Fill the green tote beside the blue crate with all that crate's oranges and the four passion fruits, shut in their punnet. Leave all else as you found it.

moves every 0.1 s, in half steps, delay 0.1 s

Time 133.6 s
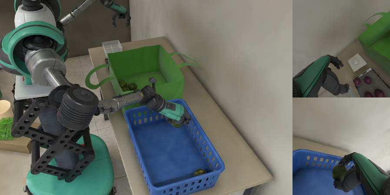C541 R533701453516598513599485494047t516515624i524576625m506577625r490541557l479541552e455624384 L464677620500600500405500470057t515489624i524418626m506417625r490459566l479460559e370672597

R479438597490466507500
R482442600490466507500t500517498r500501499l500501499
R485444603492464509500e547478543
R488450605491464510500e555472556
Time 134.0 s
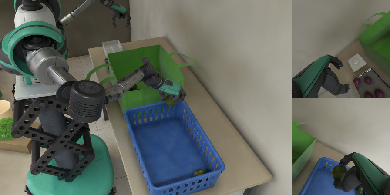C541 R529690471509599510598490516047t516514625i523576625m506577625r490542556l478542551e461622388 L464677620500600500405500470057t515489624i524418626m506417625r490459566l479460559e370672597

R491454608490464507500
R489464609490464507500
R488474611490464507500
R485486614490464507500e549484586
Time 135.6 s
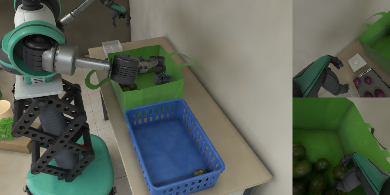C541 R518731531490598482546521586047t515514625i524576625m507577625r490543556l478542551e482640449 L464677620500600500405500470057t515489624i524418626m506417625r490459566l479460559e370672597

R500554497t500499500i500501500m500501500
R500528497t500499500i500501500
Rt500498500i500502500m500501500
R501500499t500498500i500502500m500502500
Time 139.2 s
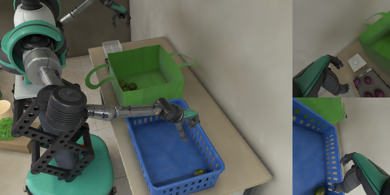C541 R546701423536592482547500589066t515506625i523587626m507587626r490540566l478539559e449621380 L464677620500600500405500470057t515489624i524418626m506417625r490459566l479460559e370672597

R543558417
R542568427
R537580445
R531584463
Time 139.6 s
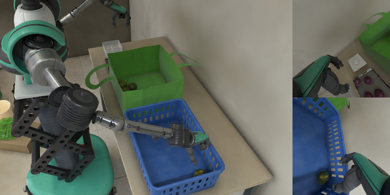C541 R554713408536592482546500589066t515506625i523587626m507587626r490540566l478539559e455626384 L464677620500600500405500470057t515489624i524418626m506417625r490459566l479460559e370672597

R516558482
R505522494
R500500500
hold
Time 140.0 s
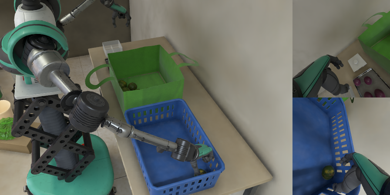C541 R557723405536591482546500589066t515506625i523587626m507587626r490540566l478539559e460634390 L464677620500600500405500470057t515489624i524418626m506417625r490459566l479460559e370672597

hold
hold
R499538499
R497574497e508560529
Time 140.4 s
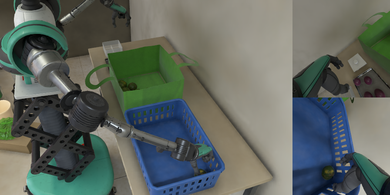C541 R557725405536591481546500589066t515506625i523587626m507587626r490540566l478539559e460636391 L464677620500600500405500470057t515489624i524418626m506417625r490459566l479460559e370671597

R496578499e506566532
R499556499e501550528
R500526500
R497508500
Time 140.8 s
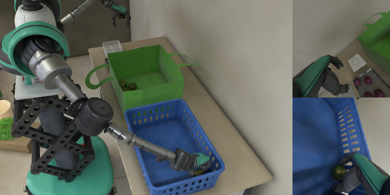C541 R557738405536591482546500589066t515506625i523587626m507587626r490540566l478539559e461647397 L464677620500600500405500470057t515489624i524418626m506417625r490459566l479460559e370672597

hold
Rt500501500i500498500m500497500
Rt500507500i500493500m500491500
Rt500510500i500489500m500488500
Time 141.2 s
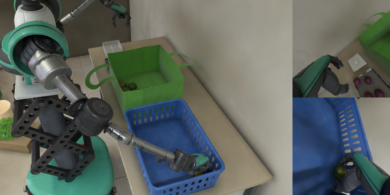C541 R557738405536591481546500589062t515507625i523585626m507584626r490540566l478539559e461647397 L464677620500600500405500470057t515489624i524418626m506417625r490459566l479460559e370672597

Rt500510500i500489500m500487500
Rt500510500i500490500m500501500
Rt500498500m500504499
Rt500501499i500499499m500495498
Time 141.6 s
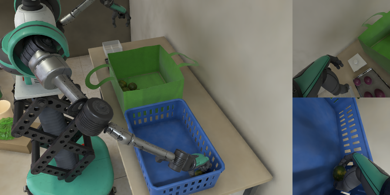C541 R557738405536591481546500589048t515513625i524575626m507579626r490540566l478539559e461647397 L464677620500600500405500470057t515489624i524418626m506417625r490459566l479460559e370672597

Rt501508499i499495499m499490498r500500498l501500499
Rt502517498i499494499m499487498r500500497l501500497
Rt501519498i499493499
R499496501t501520497i500492498m500490498r500500497
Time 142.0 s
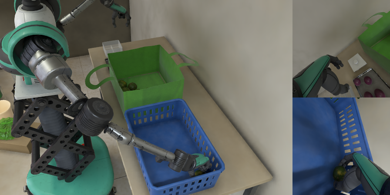C541 R557738405536591481546500589045t516514625i523573625m506574625r490540564l479539557e461647397 L464677620500600500405500470057t515489624i524418626m506417625r490459566l479460559e370672597

R495476509t500519497i500491498r500500497l501501498
R488452522m500489497l501501498
R475436542r500500497l500501498
R462430563
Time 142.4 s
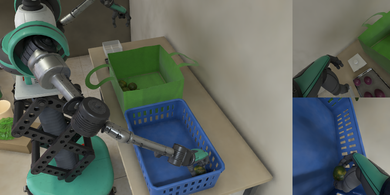C541 R554730409536591481546500589044t516515624i524573625m506574626r490540561l479540555e458639390 L464677620500600500405500470057t515489624i524418626m506417625r490459566l479460559e370672597

R452432576r500500497l500500498
R450436584500498503500
R449440589499498507500r500501498l500501498
R449442589499498510500
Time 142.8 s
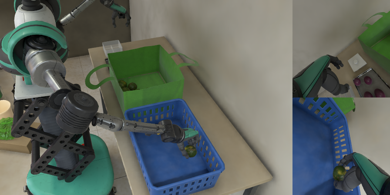C541 R543716426535592481545501589044t515515624i524572625m506574626r491540558l479540552e453626383 L464677620500600500405500470057t515489624i524418626m506417625r490459566l479460559e370672597

R449446589499498513500
R449448589498496517500r499501499l500501499
R452448591498496520500
R452448591498496520500
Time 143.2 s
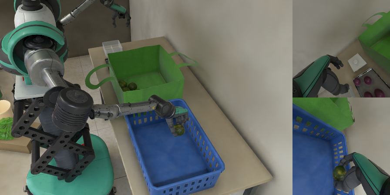C541 R533706443527594480543507590044t515515624i524572625m506574626r490541557l478542551e452624381 L464677620500600500405500470057t515489624i524418626m506417625r490459566l479460559e370672597

R452448591497494521500r500501499
R452450591498494523500
R452452594498494523500
R452454594497494524500
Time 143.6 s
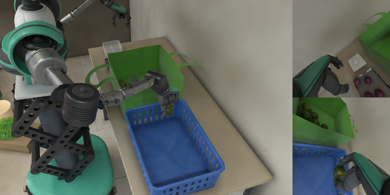C541 R522695462513597479538514591044t515515624i524572625m506574626r490542556l478542551e457623385 L464677620500600500405500470057t515489624i524418626m506417625r490459566l479460559e370672597

R452454594495494523500
R453456595497494521500
R455458597498494520500e551490560
R455464600498496520500e551486569
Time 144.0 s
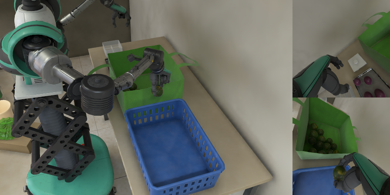C541 R510685484497597476530524592044t515515624i524572625m506574626r490542556l478542551e470621398 L464677620500600500405500470057t515489624i524418626m506417625r490459566l479460559e370672597

R455478602498496520500e550492578
R458494605498496520500e548500587
R459514604498496517500e541510589
R462532601499496513500e534518591
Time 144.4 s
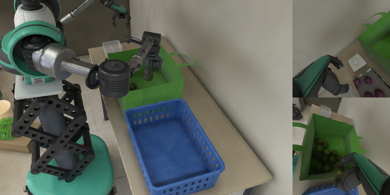C541 R501683506484595474523530593044t515515624i524572625m506574626r490542556l478542551e480621416 L464677620500600500405500470057t515489624i524418626m506417625r490459566l479460559e370672597

R462546595500498508500e525522588
R463556591500498506500
R463562588
R463568585
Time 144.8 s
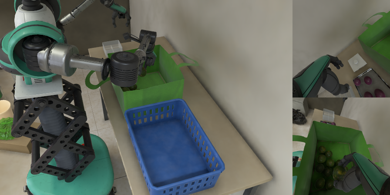C541 R493695526479594472520532593044t515515624i524572625m506574626r490542556l478542551e484627435 L464677620500600500405500470057t515489624i524418626m506417625r490459566l479460559e370672597

R464570584
R464572581
R467576578e484536583
R466578575
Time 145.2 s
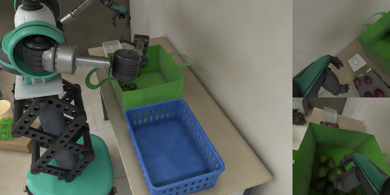C541 R485710544479594472520532593044t515515624i524572625m506574626r490542556l478542551e482635453 L464677620500600500405500470057t515489624i524418626m506417625r490459566l479460559e370672597

R468580574
R469582569
R474580558
R479574546t500513498i499494499m500491497r500501500e451552556
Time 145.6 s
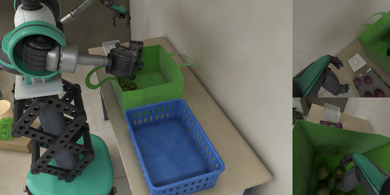C541 R478727559479594473520532593044t515515624i524572625m506574626r490542556l478542551e474645471 L464677620500600500405500470057t515489624i524418626m506417625r490459566l479460559e370672597

R487562529t500504500i499498500m500497500r500501500e455552537
R495548514t500499500i500501500m500501500r500499500e463542523
R500528503t500499500i500501500m500502500r500499500e481522509
Rt500499500i500502500m500502500e496508502
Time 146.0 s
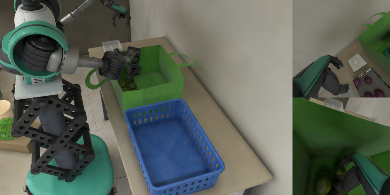C541 R476737563479594473520531593047t515513625i524574625m506576626r490542556l478542551e467653476 L464677620500600500405500470057t515489624i524418626m506417625r490459566l479460559e370672597

Rt500499500i500502500m500502500
Rt500496500i500508500m500507500r500500501l500499501
Rt500496500i500508500r500498503
Rt500498500r500499506l501498505
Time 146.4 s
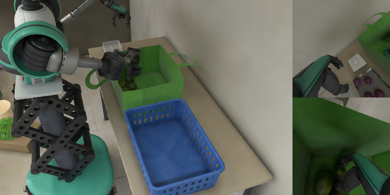C541 R476737563480594473520531593055t515510625i524579625m506581626r490542557l478541551e466654476 L464677620500600500405500470057t515489624i524418626m506417625r490459566l479460559e370672597

Rt500501500m500501500l500499503
Rt500502500r500500503l501498504
R502482491500502500500t500502500r500500502l500499504
R508452480500506497500r500500502e528496458
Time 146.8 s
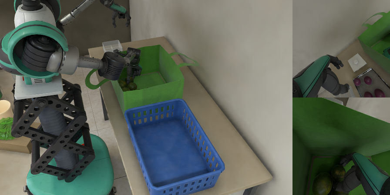C541 R476736563480594473521531593058t515510625i524583625m506583626r490540562l479539557e467653475 L464677620500600500405500470057t515489624i524418626m506417625r490459566l479460559e370672597

R515426463501512496500r500500502
R523418440503518494500r500500502l501500502
R529418424503524494500r500500502
R532424418504528493500
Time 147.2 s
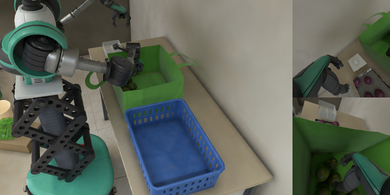C541 R481720551481596478534528590058t515510625i524583625m506583626r490541565l479539560e477649457 L464677620500600500405500470057t515489624i524418626m506417625r490459566l479460559e370672597

R533428414502530491500
R534430412502534491500
R537432412504536490500e510464406
R540436412504536490500e502462409
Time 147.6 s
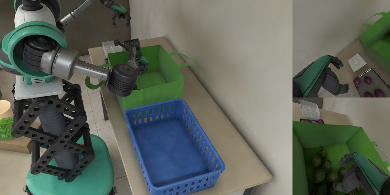C541 R487707536483597485553522582058t515510625i524583625m506583626r490541566l479539560e480644441 L464677620500600500405500470057t515489624i524418626m506417625r490459566l479460559e370672597

R544436413504536490500
R549438414502536489500
R551442414502536489500
R554446414504536490500
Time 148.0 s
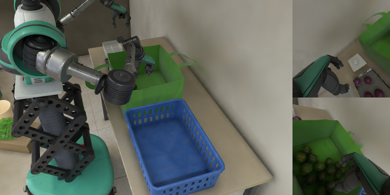C541 R499692516490599493577512563058t515510625i524583625m506583626r490541566l479539560e478636418 L464677620500600500405500470057t515489624i524418626m506417625r490459566l479460559e370672597

R554452411504536490500
R553456407504534490500e471470430
R552460404502530491500e467468432
R549466402502526491500
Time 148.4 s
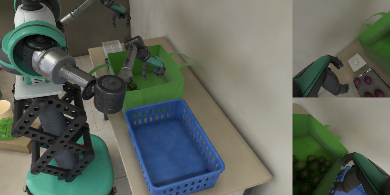C541 R510683496496600498591505542058t515510625i524583625m506583626r490541566l479539560e472630402 L464677620500600500405500470057t515489624i524418626m506417625r490459566l479460559e370672597

R545468406501522493500
R540474415501516496500
R528482439500510497500
R513492471
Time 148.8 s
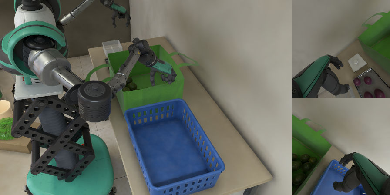C541 R519677479500600500595500530058t515510625i524583625m506583626r490541566l479539560e464626391 L464677620500600500405500470057t515489624i524418626m506417625r490459566l479460559e370672597

hold
R501500501500500500500
hold
hold
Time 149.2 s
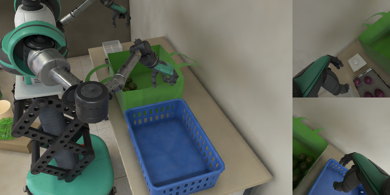C541 R519677478500600500595500530058t515510625i524583625m506583626r490541566l479539560e463626391 L464677620500600500405500470057t515489624i524418626m506417625r490459566l479460559e370672597

L501526501
L504556504
L505580507500506500500
L505588510501512499500
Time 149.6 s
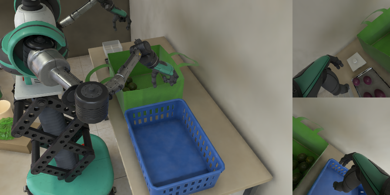C541 R519677478500600500595500530058t515510625i524583625m506583626r490541566l479539560e463626391 L464687621500600500404499472057t515489624i524418626m506417625r490459566l479460559e368674594

L503592511501518499500
L503592514500524500500
L502590518499526499500
L502588521499524499500
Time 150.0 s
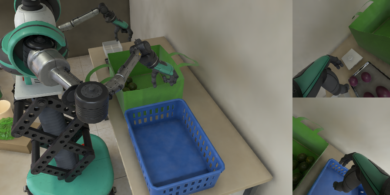C541 R519677478500600500595500530058t515510625i524583625m506583626r490541566l479539560e463626391 L465705624499600500401499485057t515489624i524418626m506417625r490459566l479460559e365676592

L502582521501516499500
L504570520501508499500
L502542510
L500514503
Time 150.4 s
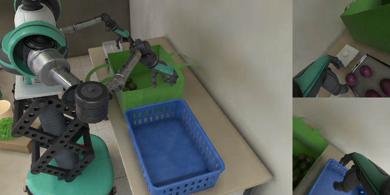C541 R519677478500600500595500530058t515510625i524583625m506583626r490541566l479539560e463626391 L466722628500600500400500496057t515489624i524418626m506417625r490459566l479460559e367677591

hold
hold
hold
L499534499
L497568497
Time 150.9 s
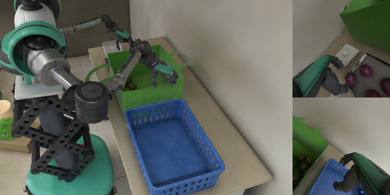C541 R519677478500600500595500530058t515510625i524583625m506583626r490541566l479539560e463626391 L466722628500600500400500495057t515489624i524418626m506417625r490459566l479460559e367677591

L496570496
L499548499
L500524500
L500508500
